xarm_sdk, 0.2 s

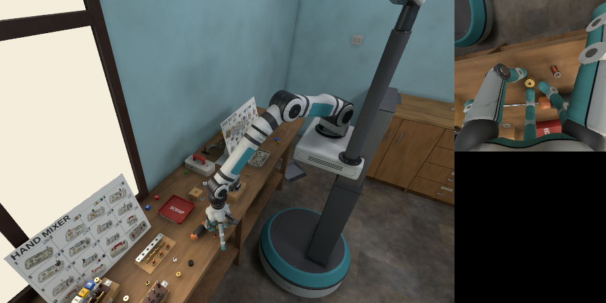R 351 568 18, 0 0 -100, 90 44 0, 32, tips 0 -24 147, 113 -37 129, 14 19 147, -14 20 147, -113 -36 129. Base. Camera -25 1137 958, 41 -69 -60, -86 -52 2
arm.set_servo_cartesian([351.2, 568.4, 18.3, 180.0, 0.0, 115.8])
arm.set_gripper_position(171)
arm.move_thumb(0.0, -23.9, 147.1)
arm.move_index(112.6, -36.7, 129.2)
arm.move_middle(14.2, 19.1, 146.9)
arm.move_ring(-13.9, 19.6, 146.9)
arm.move_little(-112.7, -36.2, 129.4)
base.move(0.0, 0.0, 0.0)

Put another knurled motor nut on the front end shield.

arm.set_servo_cartesian([351.1, 568.3, 18.3, 180.0, 0.0, 115.8])
arm.set_gripper_position(109)
arm.move_thumb(0.0, -17.7, 147.1)
arm.move_index(112.3, -37.1, 129.4)
arm.move_middle(10.2, 14.1, 146.9)
arm.move_ring(-10.9, 14.7, 146.9)
arm.move_little(-113.0, -36.2, 129.1)
base.move(0.0, -0.1, 0.0)
